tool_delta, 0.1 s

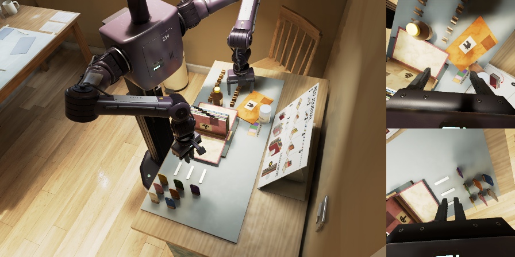R -118 987 620, 0 100 0, -69 0 -72, 14. L 114 1003 979, 0 100 0, 100 0 4, 90. Base. Camera 1185, -8 79 61, 99 10 0

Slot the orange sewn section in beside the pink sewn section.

R500500500 L520533538500500458500 B500500500
